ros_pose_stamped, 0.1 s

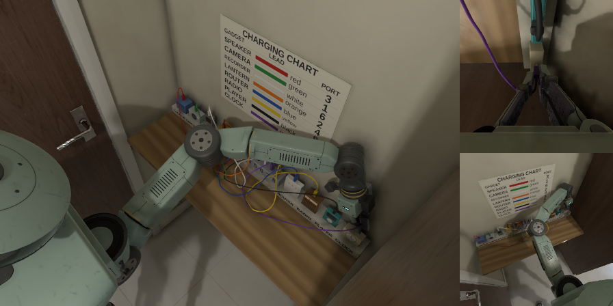R 784 -369 111, 8 -39 -92, 100 5 7, 9. Base. Camera 232 -410 960, 43 44 -79, 73 -69 1
pose: {position: {x: 0.7838, y: -0.3689, z: 0.1113}, orientation: {x: 0.678, y: 0.706, z: -0.113, w: 0.169}}
gripper: {position: 0.0088}
base: {forward: 0.0000, left: 0.0000, turn_left: 0.000}

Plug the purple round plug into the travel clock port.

pose: {position: {x: 0.7845, y: -0.3696, z: 0.1013}, orientation: {x: 0.678, y: 0.706, z: -0.113, w: 0.169}}
gripper: {position: 0.0000}
